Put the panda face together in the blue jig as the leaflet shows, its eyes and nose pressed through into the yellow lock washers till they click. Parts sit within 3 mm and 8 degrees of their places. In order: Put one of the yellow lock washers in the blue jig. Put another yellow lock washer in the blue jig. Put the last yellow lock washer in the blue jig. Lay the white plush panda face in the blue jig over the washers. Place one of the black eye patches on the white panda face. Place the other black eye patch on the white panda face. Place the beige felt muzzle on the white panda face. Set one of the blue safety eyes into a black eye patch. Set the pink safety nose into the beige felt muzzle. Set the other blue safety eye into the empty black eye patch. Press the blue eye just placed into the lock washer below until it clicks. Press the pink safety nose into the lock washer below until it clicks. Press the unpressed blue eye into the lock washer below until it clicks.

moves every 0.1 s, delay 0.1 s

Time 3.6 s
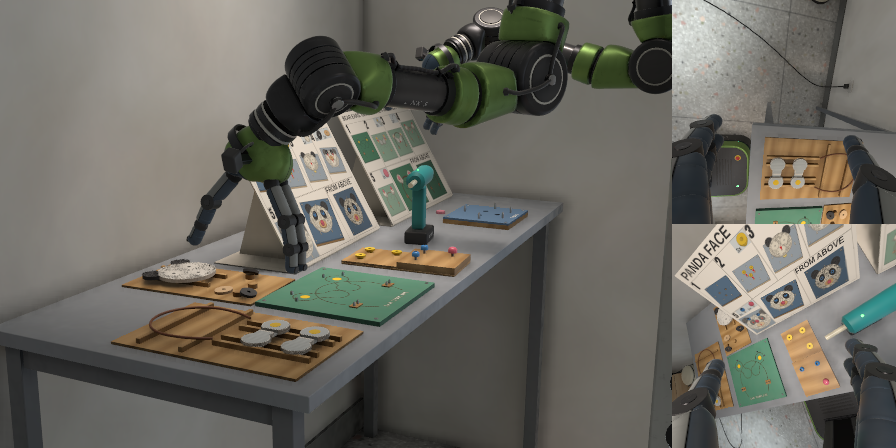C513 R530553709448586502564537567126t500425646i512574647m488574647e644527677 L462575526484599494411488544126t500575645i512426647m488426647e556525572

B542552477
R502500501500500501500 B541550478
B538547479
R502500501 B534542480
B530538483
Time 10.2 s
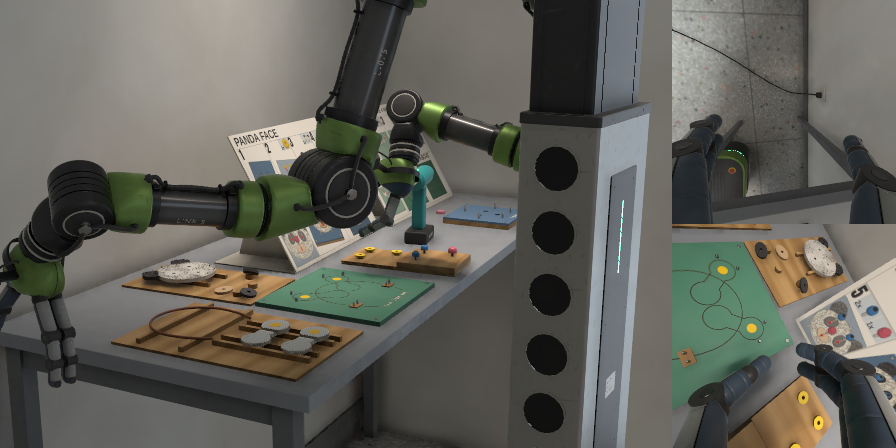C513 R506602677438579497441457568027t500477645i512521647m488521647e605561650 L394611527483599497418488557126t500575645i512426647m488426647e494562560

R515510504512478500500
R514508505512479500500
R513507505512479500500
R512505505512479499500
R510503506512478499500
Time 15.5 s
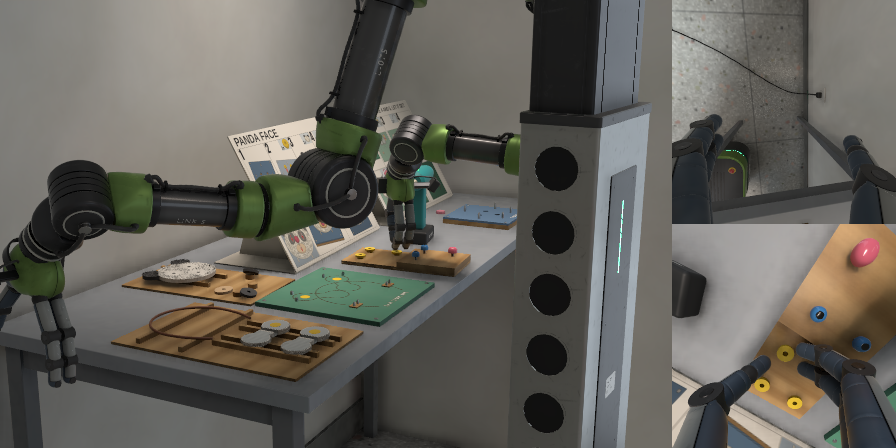C513 R526618707499600506525507404027t500477646i512521647m488521647e609560649 L394611527483599497418488557126t500575645i512426647m488426647e494562560

R501505500
hold
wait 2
Rt500505500i500495500m500495500
hold
Rt500505500i500495500m500495500
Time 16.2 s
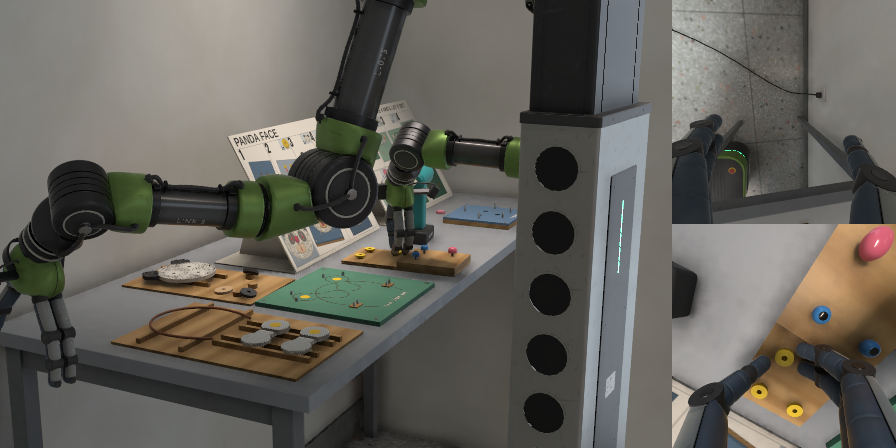C513 R526620707499600507525507404026t500478646i512521647m488521647e609560650 L394611527483599497418488557126t500575645i512426647m488426647e494562560

Rt500505500i500495500m500495500
Rt500505500i500495500m500495500
Rt500505500i500495500m500495500
Rt500505500i500495500m500495500
Rt500505500i500495500m500495500
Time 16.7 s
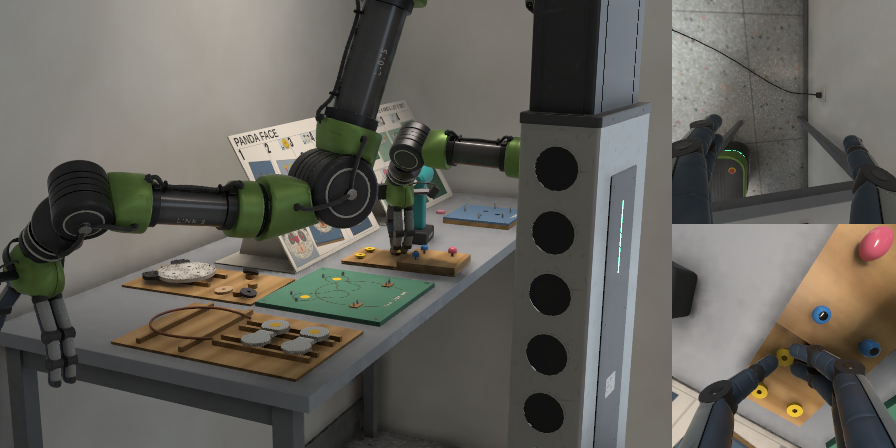C513 R526620707498600507525507404010t500486646i512513647m488513647e609560650 L394611527483599497418488557126t500575645i512426647m488426647e494562560

Rt500505500i500495500m500495500
Rt500505500i500495500m500494500
Rt500501500i500499500m500499500
Rt500504498i500497498m500497498
Rt500507496i500495497m500495497 L501499501
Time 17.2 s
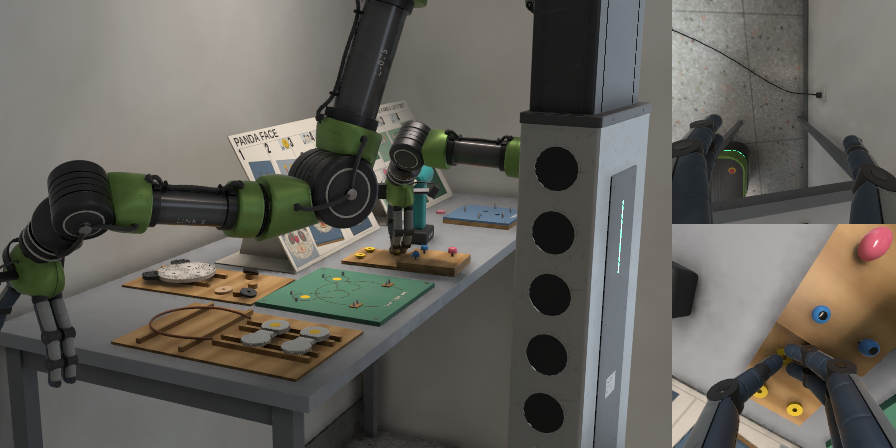C513 R526620707498600507525507404002t500490646i512509648m488509648e609560650 L394611527483599497418488557126t500575645i512426647m488426647e494562560

hold
hold
hold
R501498500
R501495500
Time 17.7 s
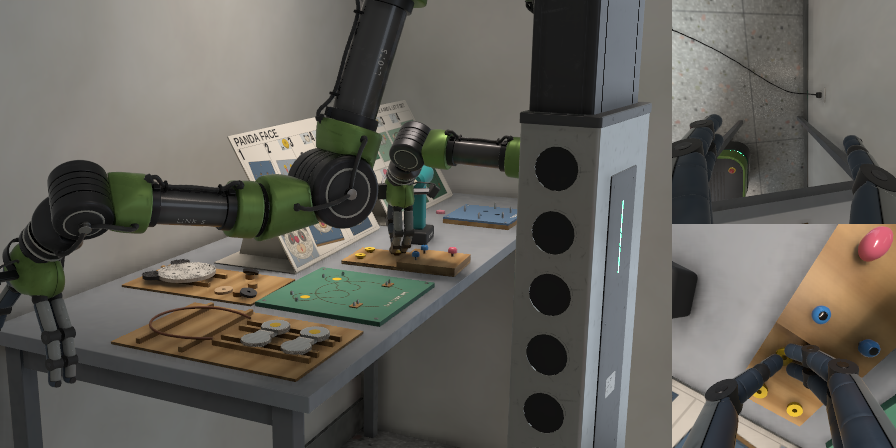C513 R526620707498600507525507404002t500490645i512509647m488509647e609560650 L394611527483599497418488557126t500575645i512426647m488426647e494562560

R501492500
R501490500
R500485499
R498478498500501500500
R495466497500503500500
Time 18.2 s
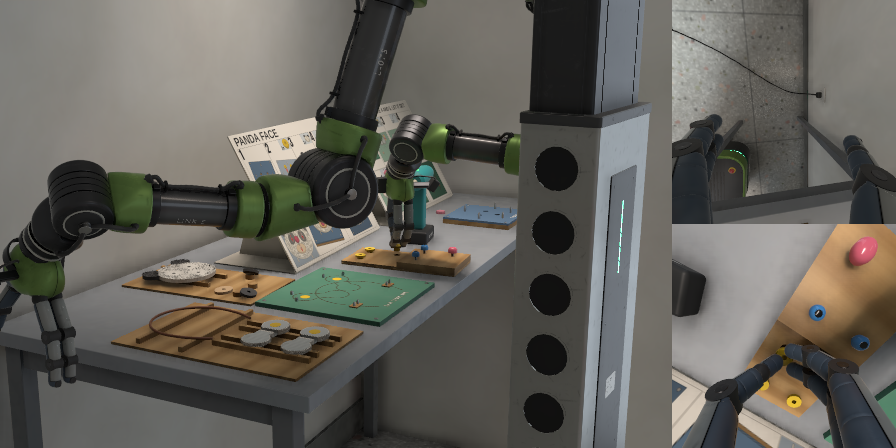C513 R526616707498600507525507404002t500490645i512509647m488509647e609560650 L394611527483599497418488557126t500575645i512426647m488426647e494562560

R493456497500505500500
R492444498499506499500
R493437499499508499500
R497433505499509499500
R503434513499510499500
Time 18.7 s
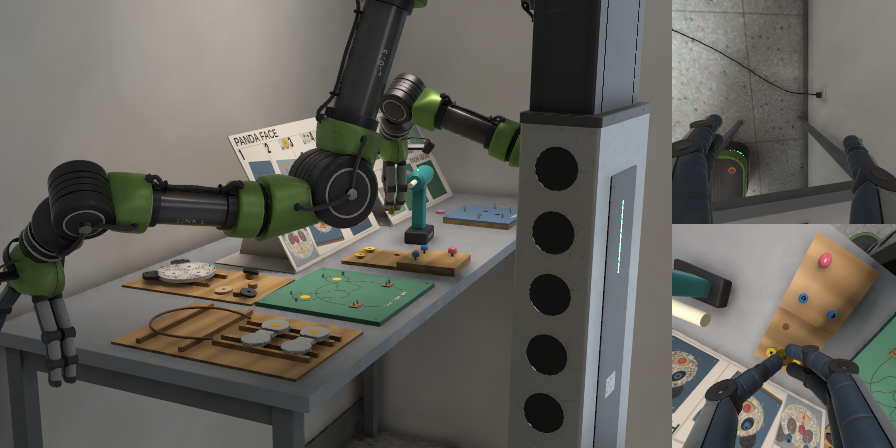C513 R523597706499600507519507402002t500490645i512509647m488509647e605562654 L394611527483599497418488557126t500575645i512426647m488426647e494562560

R513442526499511499500 L501499500
R523452537499511499500
R533465546500510500500
R540476552501510500500
R544487554501509500500
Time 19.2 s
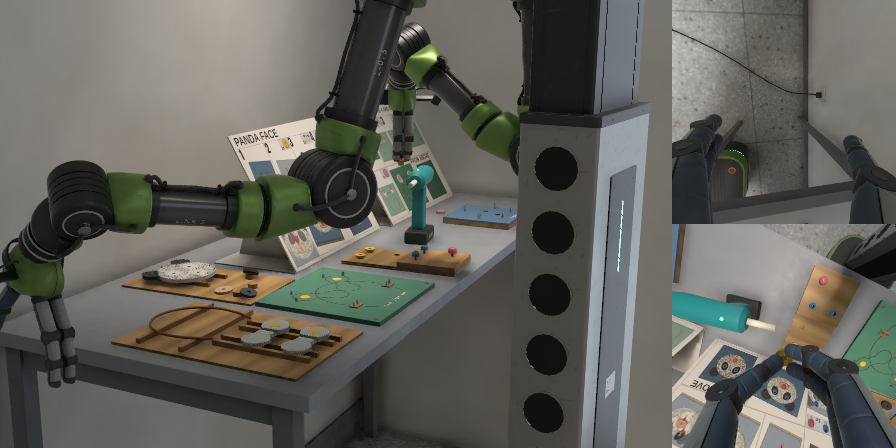C513 R530572720500600505502505400001t500491645i512509647m488509647e590565657 L394611527483599497418488557126t500575645i512426647m488426647e494562560

R547495554501509500500
R549501553501509500500
R551506551502510500500
R552512548502511499500
R552519545502512499500
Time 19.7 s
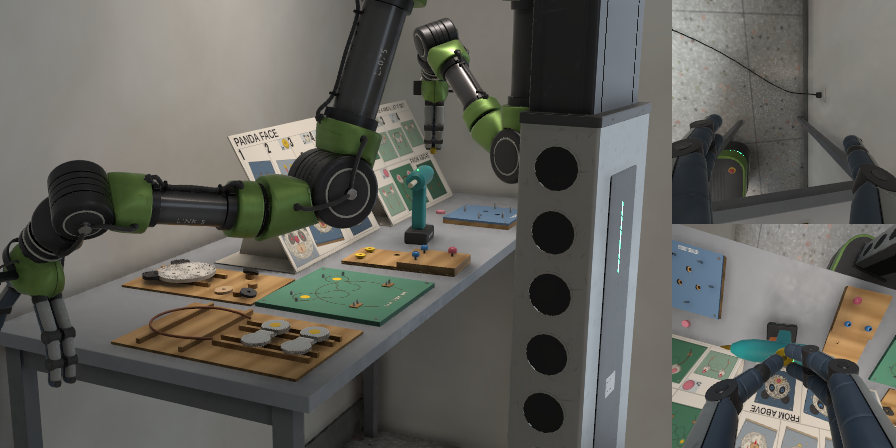C513 R550571742500600506488506401001t500491645i512509647m488509647e582566660 L394611527483599497418488557126t500575645i512426647m488426647e494562560

R550525544502511499500
R548528545502510499500
R545530547502509499500
R543531549501509500500
R541532550501508500500
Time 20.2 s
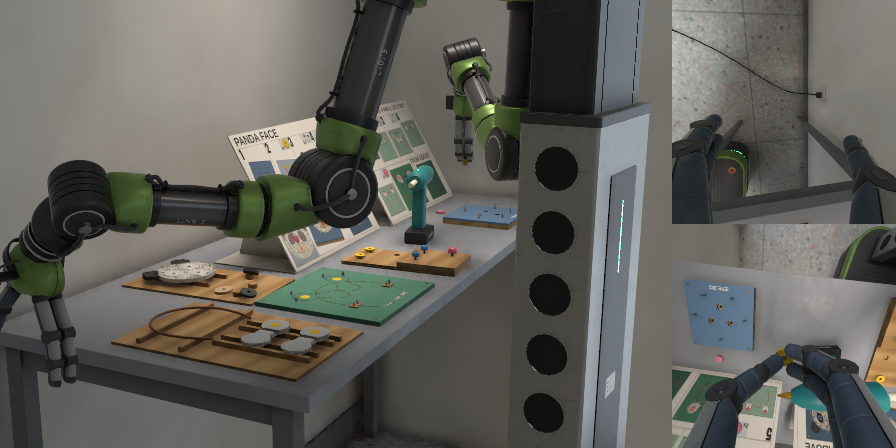C513 R570582762502600507473507404001t500491645i512509647m488509647e579566665 L394611527483599497418488557126t500575645i512426647m488426647e494562560

R539533551501507500500
R537535551501507500500
R536536549501506500500
R533538545500506500500
R529539541500505500500
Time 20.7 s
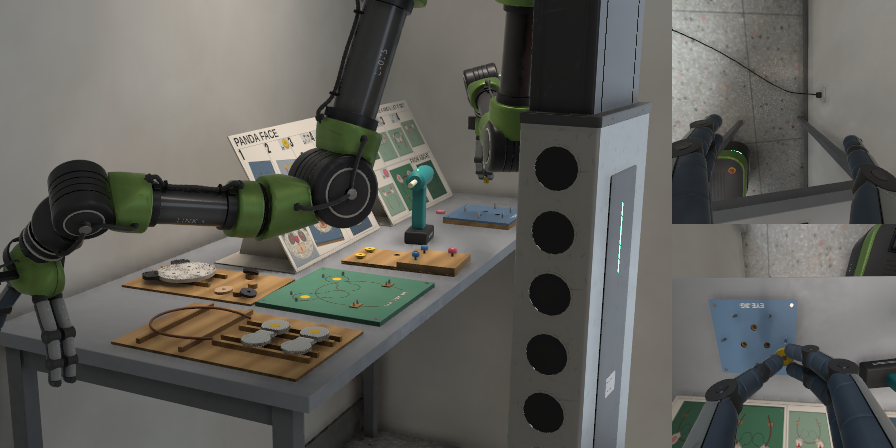C513 R584594782502600506463507407001t500491645i512509647m488509647e579564680 L394611528483599497418488557126t500575645i512426647m488426647e494562560

R523538533501504500500
R518537525501503500500
R512533516
R508528509
R504518503
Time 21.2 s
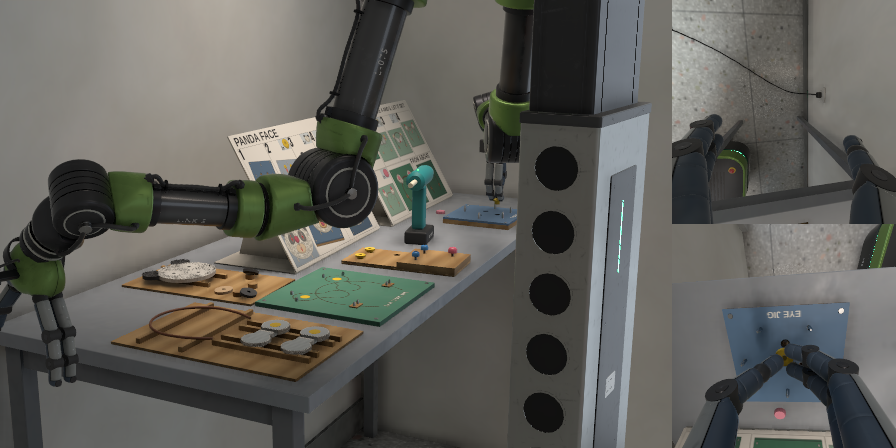C513 R594612797502600506458506409001t500491645i512509647m488509647e581562691 L394611528483599497418488557126t500575645i512426647m488426647e494562560

hold
hold
hold
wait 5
R500502497500501500500
R500504495
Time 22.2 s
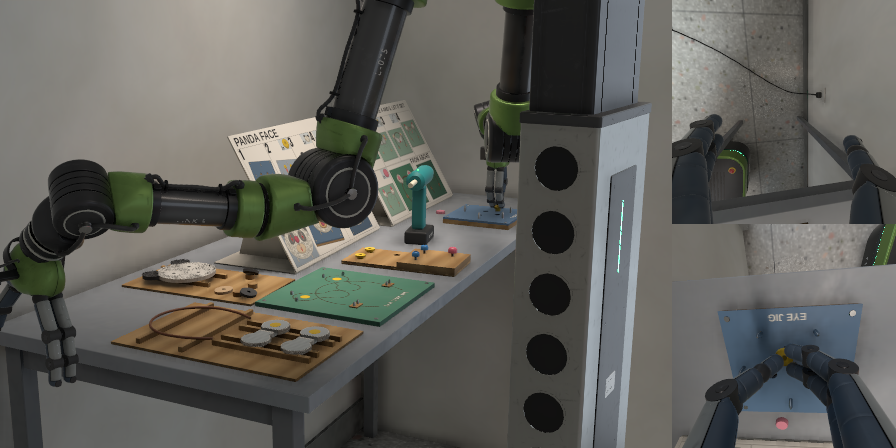C513 R594615797503600506458507410001t500491645i512509647m488509647e581562692 L394611528483599497418488557126t500575645i512426647m488426647e494562560

R500505496
R500504498
R499503500
R499503500
R500503500
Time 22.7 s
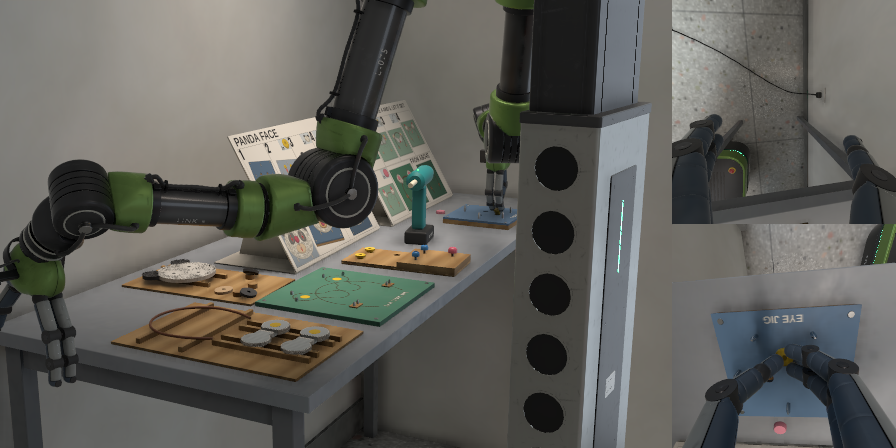C513 R594617796503600506457507410001t500491645i512509647m488509647e581562691 L394611528483599497418488557126t500575645i512426647m488426647e494562560

hold
R501503499
R501504500
hold
hold
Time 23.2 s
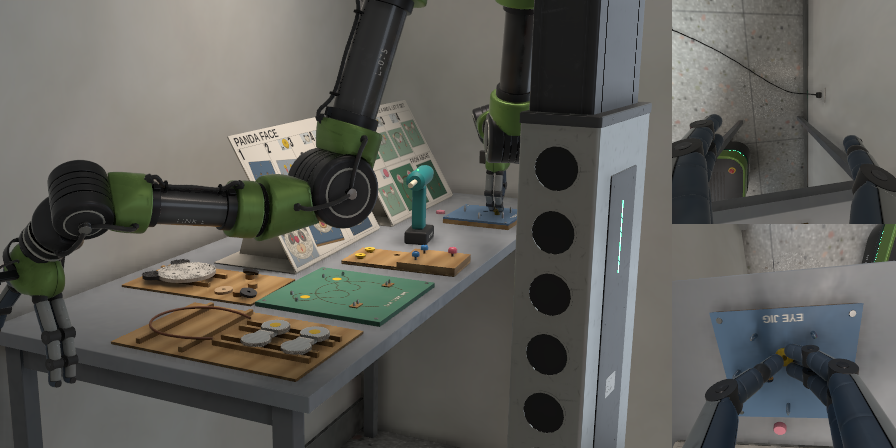C513 R594617796503600507457507410001t500491645i512509647m488509647e581562691 L394611527483599497418488557126t500575645i512426647m488426647e494562560

hold
R501501499
R501499499
R501499500
hold
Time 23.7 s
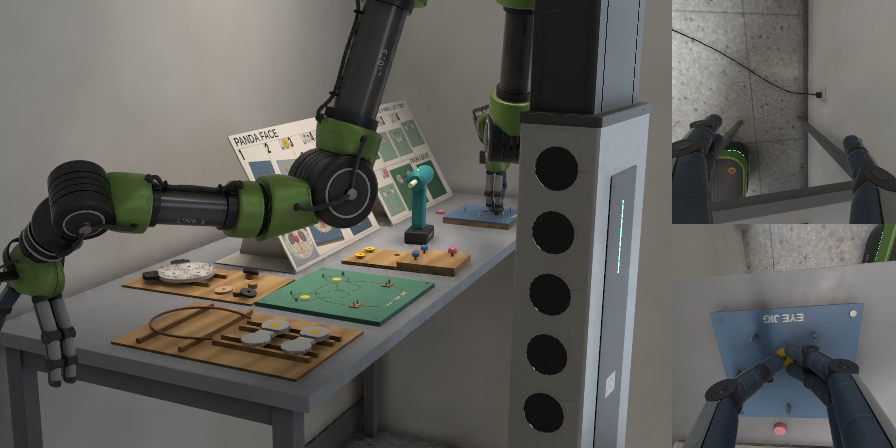C513 R594617796503600506457507410001t500491645i512509647m488509647e581562691 L394611528483599497418488557126t500575645i512426647m488426647e494562560

R500499500
R500500499
hold
R502500499
R502501499
R502501500
hold
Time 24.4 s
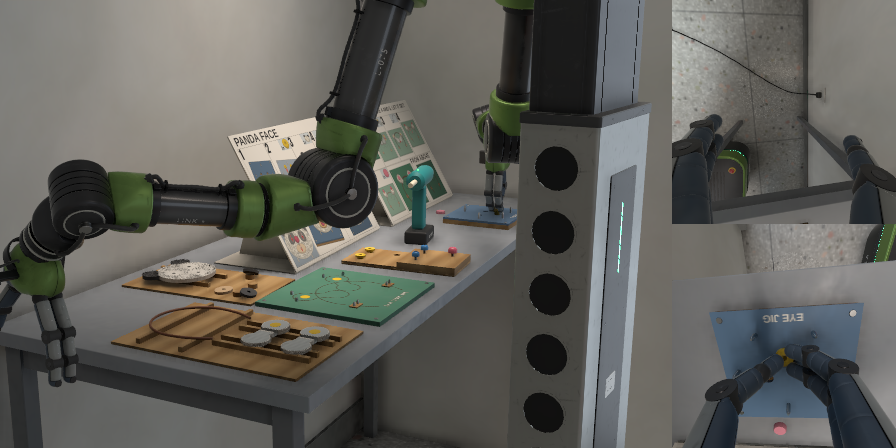C513 R594617796503600506457507410001t500491645i512509647m488509647e581562691 L394611528483599497418488557126t500575645i512426647m488426647e494562560

R501502500
hold
R500503499
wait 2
R501501500
R501499499
hold
R500499498
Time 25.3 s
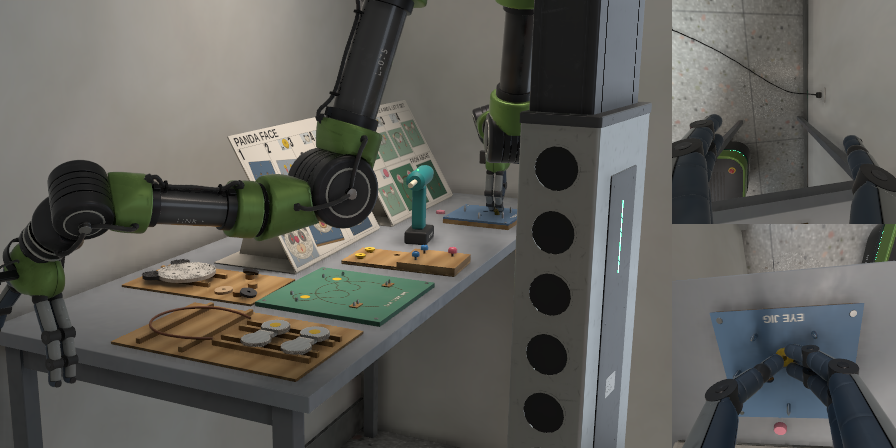C513 R594617796503600506457507410001t500491645i512509647m488509647e581562691 L394611528483599497418488557126t500575645i512426647m488426647e494562560

R501499499
hold
R502500501
R501500501
R500500501
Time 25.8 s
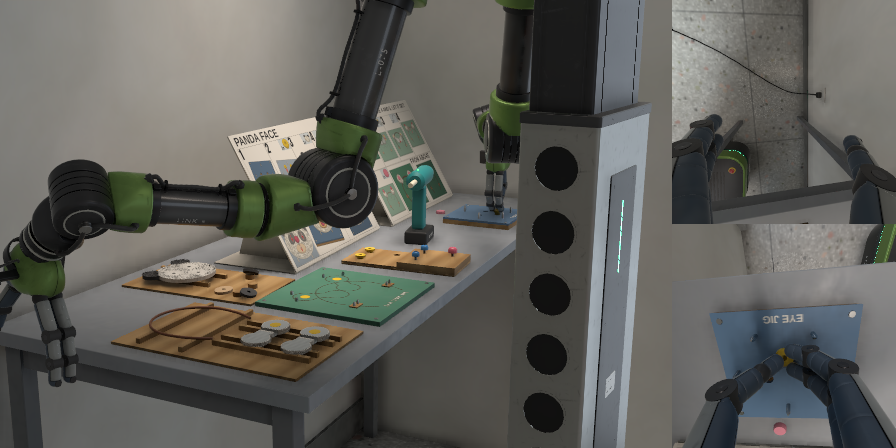C513 R594617796503600506457507410001t500491645i512509647m488509647e581562691 L394611528483599497418488557126t500575645i512426647m488426647e494562560

R499500500
R500501499
hold
R501503499
R501503499
hold
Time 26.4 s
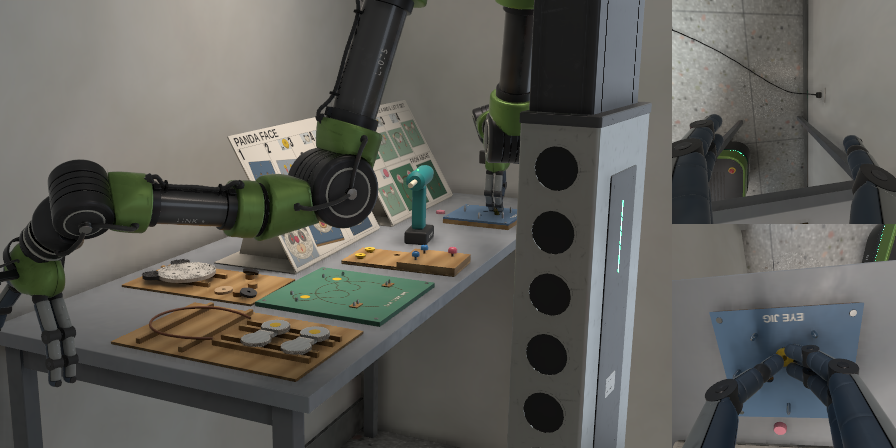C513 R594617796503600506457507410001t500491645i512509647m488509647e581562691 L394611528483599497418488557126t500575645i512426647m488426647e494562560

hold
R501501499
R501499499
R502499499
R502499500
R501499501
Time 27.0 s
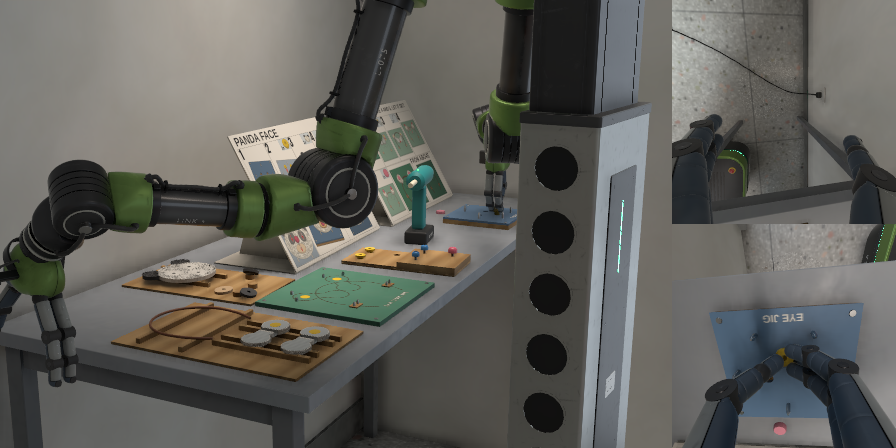C513 R594617796503600506457507410001t500491645i512509647m488509647e581562691 L394611528483599497418488557126t500575645i512426647m488426647e494562560

R499499501
R499500500
R499500498
R501501497
R502501497
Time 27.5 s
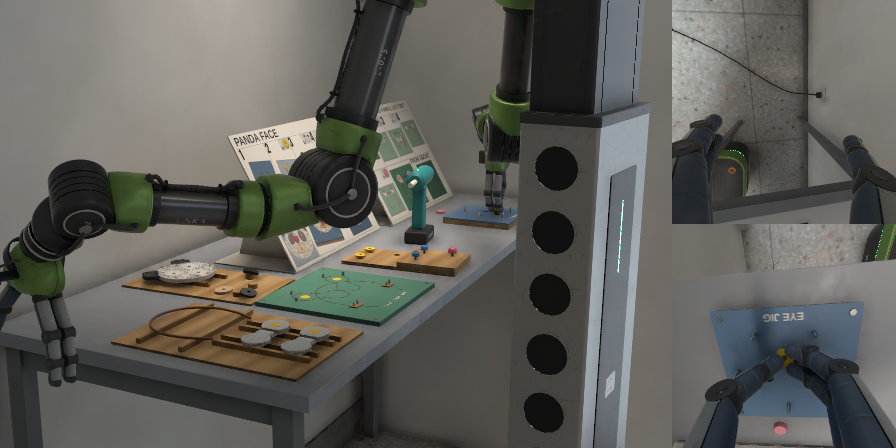C513 R594617796503600506457507410001t500491645i512509647m488509647e581562691 L394611528483599497418488557126t500575645i512426647m488426647e494562560

R502501498
R501502500
hold
R501502501
hold
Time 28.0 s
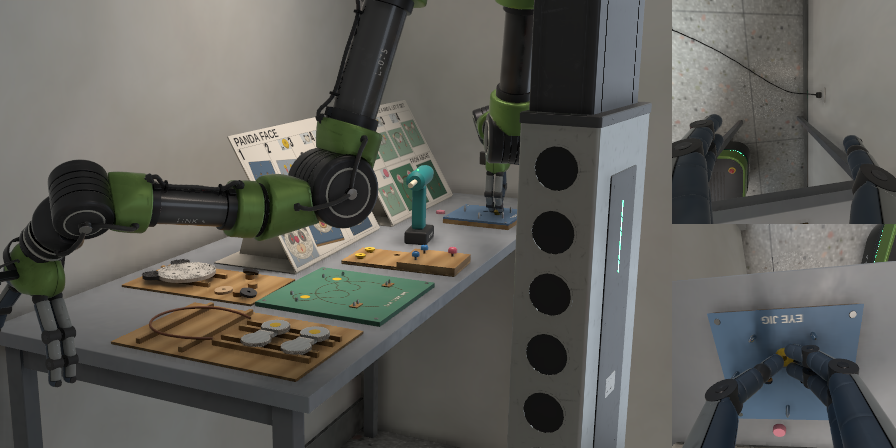C513 R594618796503600506457507410001t500491645i512509647m488509647e581562691 L394611528483599497418488557126t500575645i512426647m488426647e494562560

hold
hold
Rt500506498
Rt500502499i500498499m500498499
Rt500494500i500505499m500505499
Rt500489501i500510500m500510500
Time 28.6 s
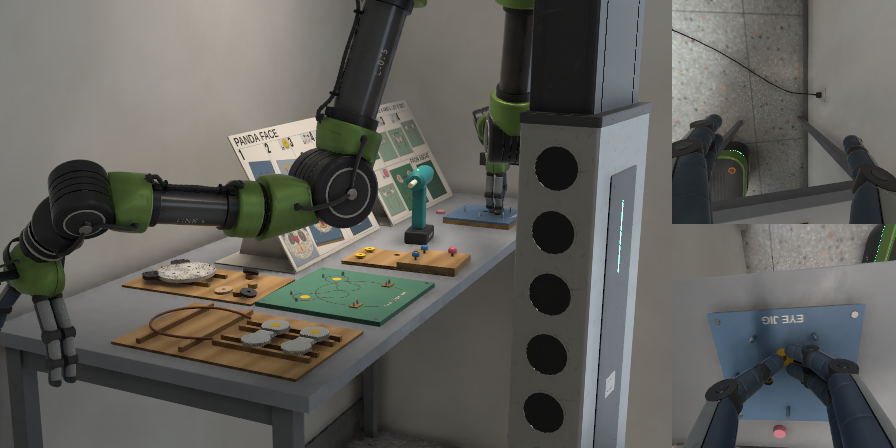C513 R594618796503600506457507410001t500491645i512509647m488509647e581562691 L394611528483599497418488557126t500575645i512426647m488426647e494562560

Rt500489501i500510500m500510500
hold
hold
hold
hold
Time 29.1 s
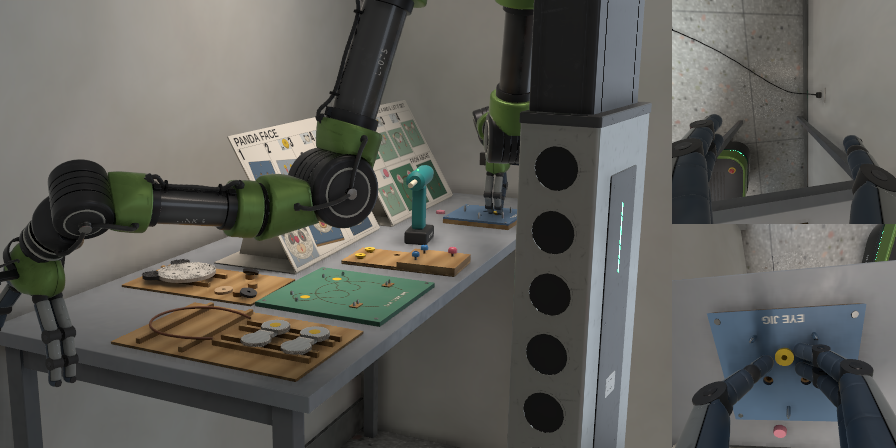C513 R594618796503600506457507410023t500479646i512519646m488519647e581562691 L394611528483599497418488557126t500575645i512426647m488426647e494562560

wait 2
R500491499t500497500i500503500m500503500
R498481498
R492469495500499500500i500502500m500502500
R484460492500498500500
R476453488500497500500
R470449485500497501500
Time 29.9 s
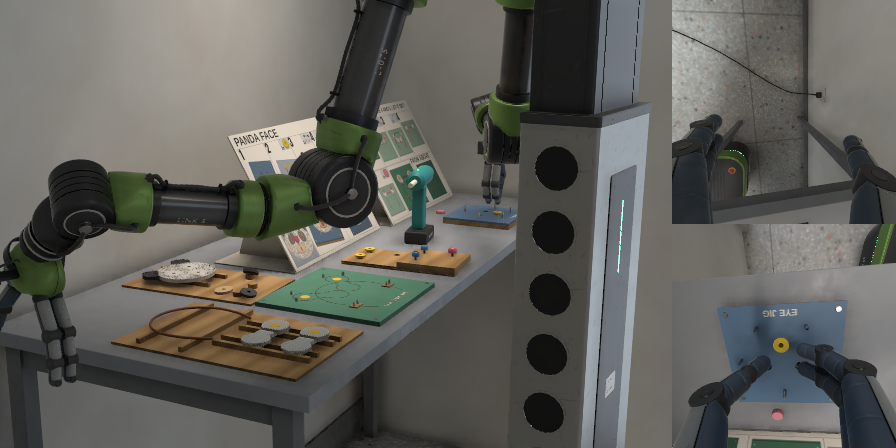C513 R592609795503600506458507409028t500477646i512522646m488522647e580562689 L394611528483599497418488557126t500575645i512426647m488426647e494562560

R466448482499497501500
R463449480499497501500
R461451479
R460454478
R457458475
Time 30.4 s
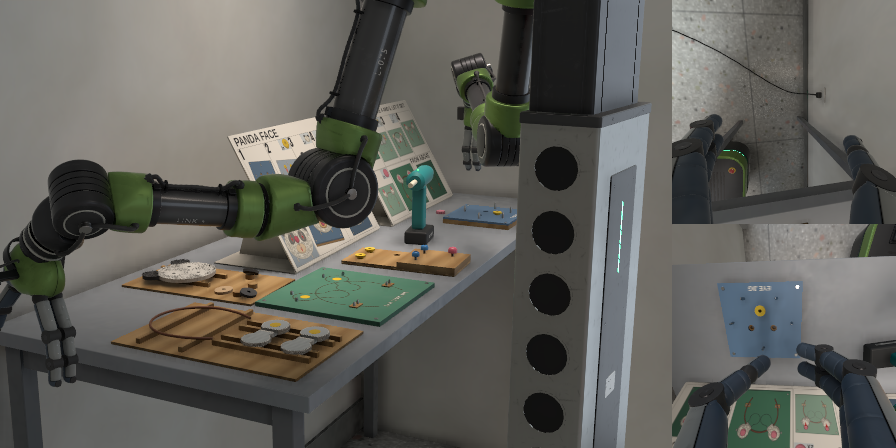C513 R578589788502600507462507408028t500477646i512522646m488522647e577563687 L394611528483599497418488557126t500575645i512426647m488426647e494562560

R453463473500500501500
R450472470
R448480467500501501500
R447488465500501500500
R446494463500501500500
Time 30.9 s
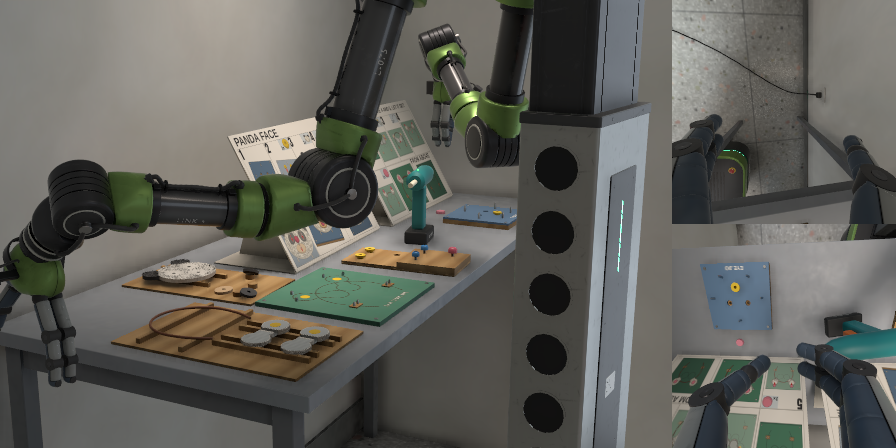C513 R556573775501600507462507408028t500476646i512522646m488522647e572563685 L394611528483599496418488557126t500575645i512426647m488426647e494562560

R447500462
R448505460
R451510458
R454514457499499500500
R459520454499498500500
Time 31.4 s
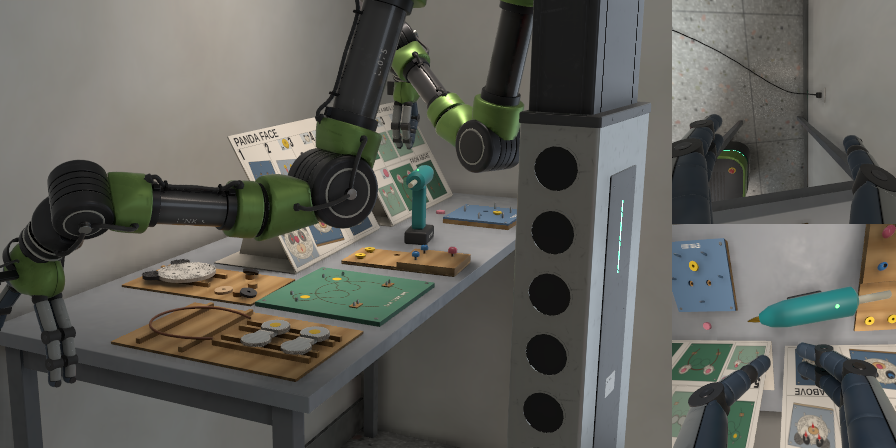C513 R535572760502600508461508408028t500476646i512522646m488522647e568564679 L394611528483599496418488557126t500575645i512426647m488426647e494562560

R464524453499497500500
R470530452499497500500
R476534452499496500500
R482539452499495500500
R486542453499495501500
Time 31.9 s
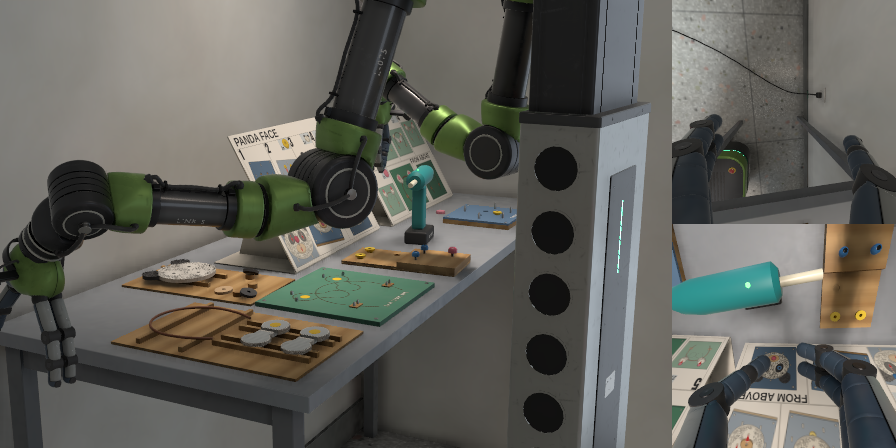C513 R517584738503600507465508407028t500476646i512522646m488522647e572565670 L394611527483599497418488557126t500575645i512426647m488426647e494562560

R491544456499495501500
R494544460499496501500
R497540467499496500500
R499537474499497500500
R500532482
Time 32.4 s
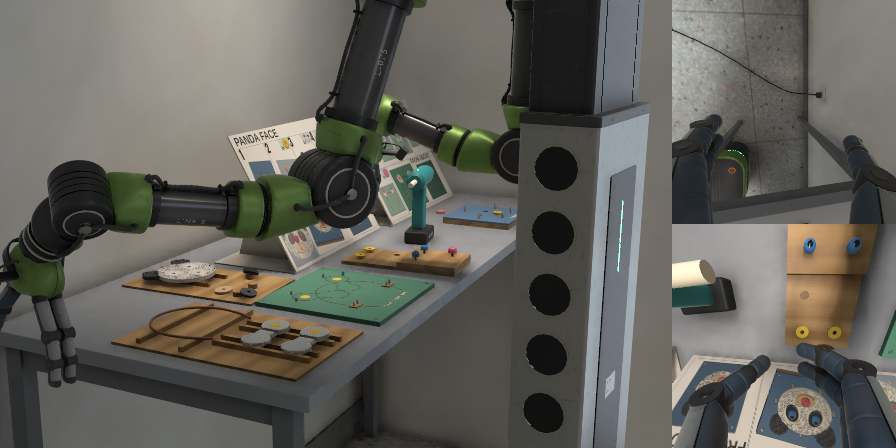C513 R512602719502600507471507404028t500476646i512522646m488522647e583566662 L394611527483599497418488557126t500575645i512426647m488426647e494562560

R501526489500499501500
R501516495
hold
hold
hold
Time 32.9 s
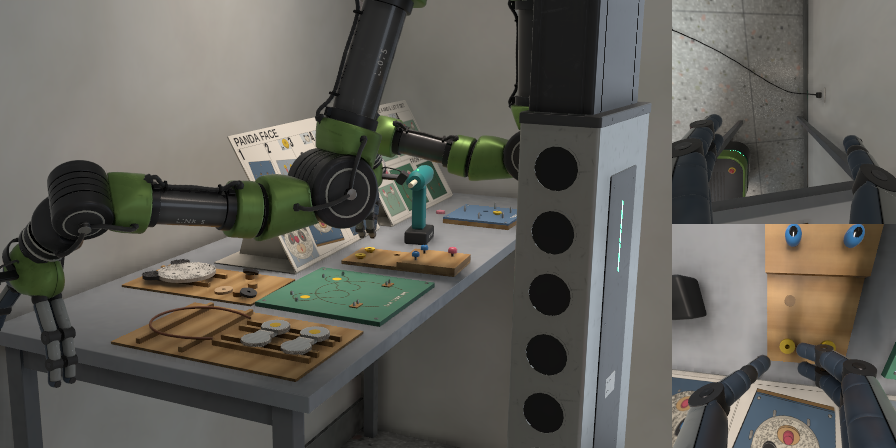C513 R512613714502600507473507404028t500476646i512522646m488522647e586565661 L394611527483599497418488557126t500575645i512426647m488426647e494562560

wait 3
R502507499
R502513498499499500500
R502517498
R501516499
R501513500
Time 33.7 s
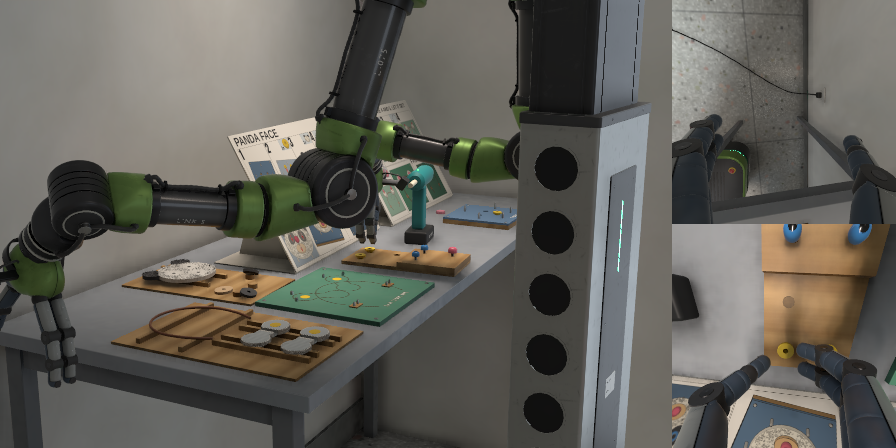C513 R512616713502600506474507404028t500476646i512522646m488522647e587565661 L394611527483599497418488557126t500575645i512426647m488426647e494562560

R501510500
hold
hold
hold
hold
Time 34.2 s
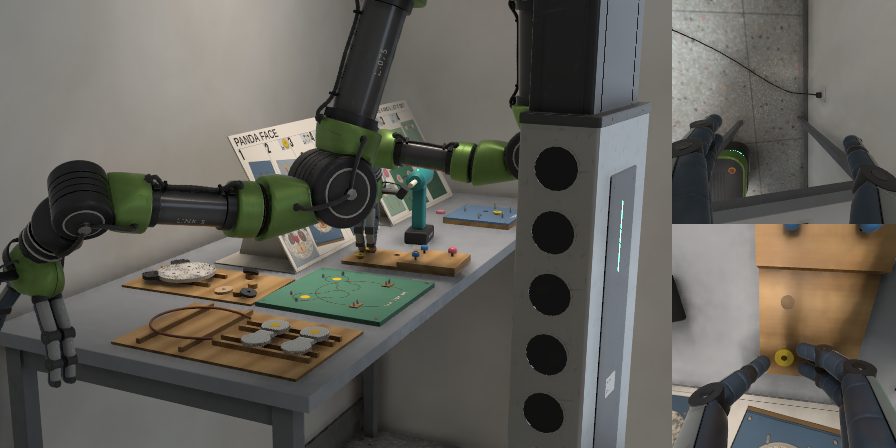C513 R512620713502600506474506404028t500476646i512522646m488522647e587565661 L394611527483599497418488557126t500575645i512426647m488426647e494562560

Rt500506500i500495500m500495500
hold
Rt500506499m500495500
Rt500506500i500495500m500495500
Rt500506500i500495500m500495500
Rm500495500
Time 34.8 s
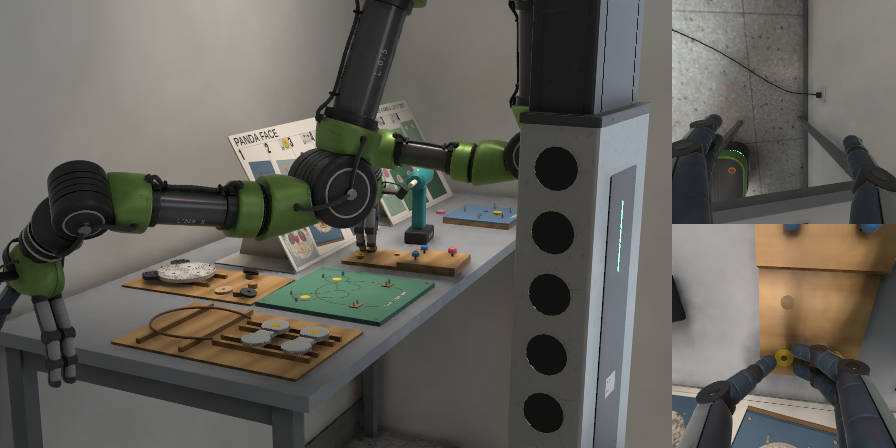C513 R512620713502600506474506404016t500483645i512517646m488516647e587565661 L394611527483599497418488557126t500575645i512426647m488426647e494562560

Rt500506500i500495500m500495500
Rt500506500i500495500m500495500
Rt500506500i500495500m500495500
Rt500505500i500495500m500495500
Rt500502499i500499499m500499499
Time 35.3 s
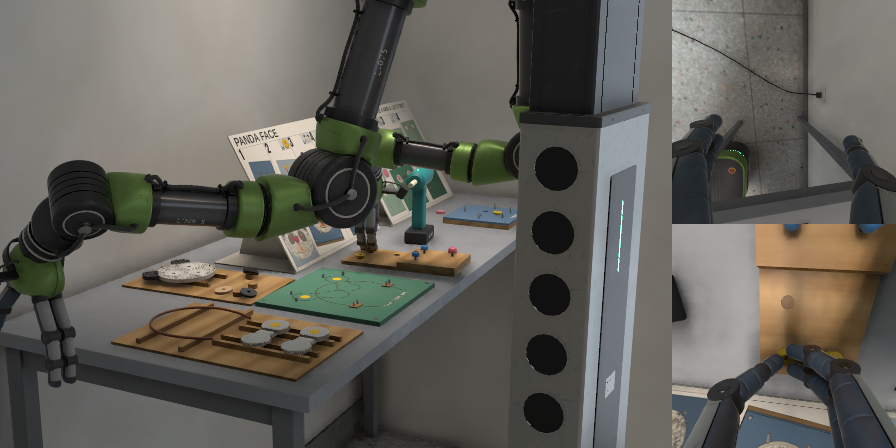C513 R512620713502600506474507404002t500491647i512511647m488510647e587565661 L394611527483599497418488557126t500575645i512426647m488426647e494562560

Rt500505497i500496498m500497498
Rt500508496i500495497m500495497
hold
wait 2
R501498500
R501496500
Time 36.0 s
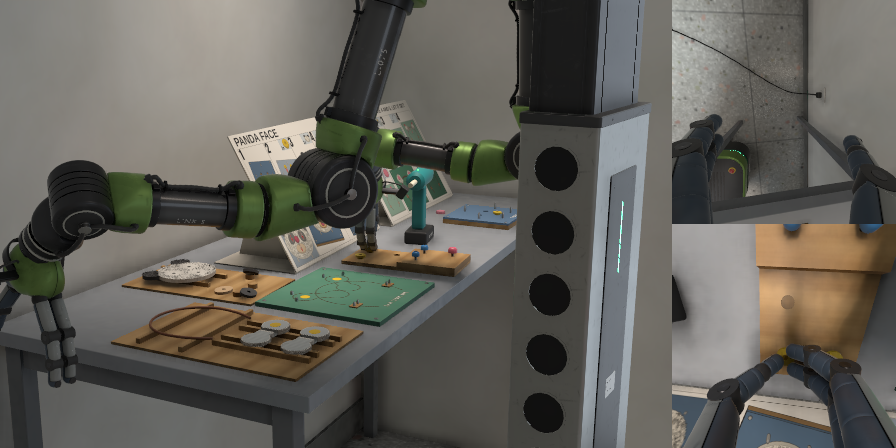C513 R512620713502600506474507404002t500491646i512511647m488510647e587565661 L394611527483599497418488557126t500575645i512426647m488426647e494562560

R501492500
R501490500
R501484501
R501478503
R501467510
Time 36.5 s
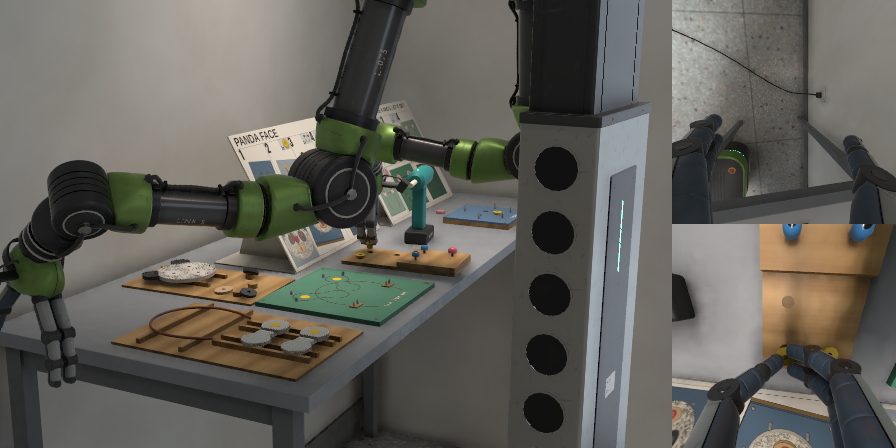C513 R512617713502600506474506404002t500491646i512511647m488510647e587565661 L394611527483599497418488557126t500575645i512426647m488426647e494562560

R502459518500501500500
R503453531501502499500
R504452541501503499500
R507454549
R511457552500502499500
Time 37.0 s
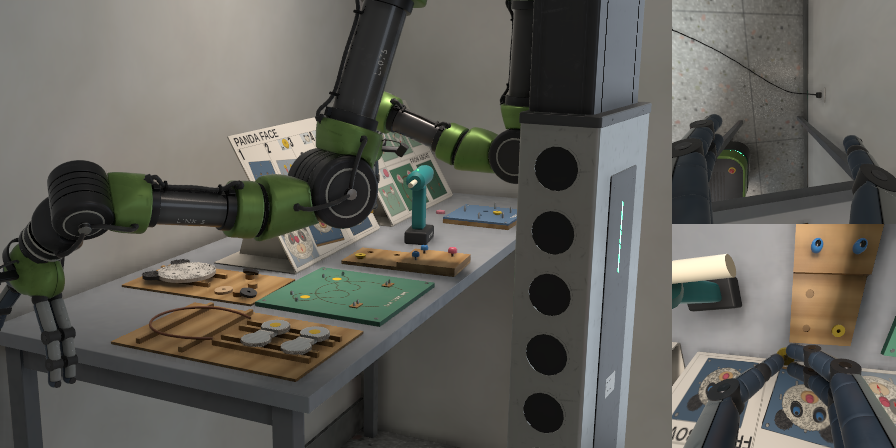C513 R513598725502600507472507404002t500491646i512511647m488510647e581566663 L394611527483599497418488557126t500575645i512426647m488426647e494562560

R517460555
R521463555
R526465555
R530468555501499500500
R534472554
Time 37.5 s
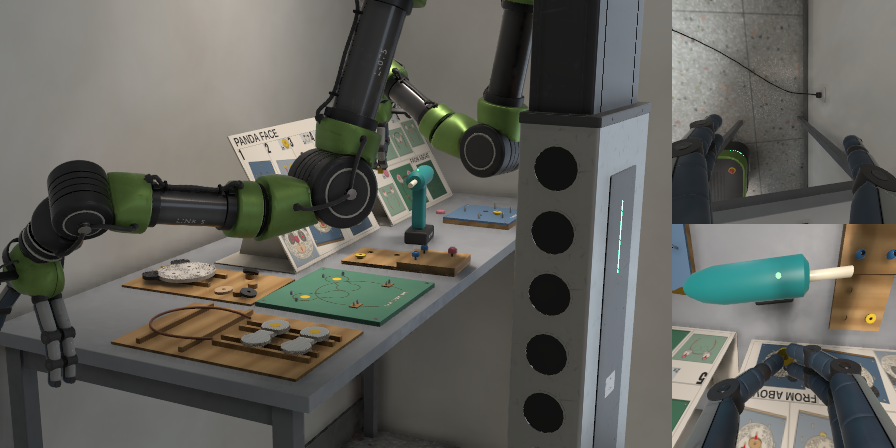C513 R520581748503600506471507405002t500491646i512511647m488510647e569565673 L394611527483599497418488557126t500575645i512426647m488426647e494562560

R537476554501498500500
R540481553
R543486553501499501500
R546496551
R548506549500501501500
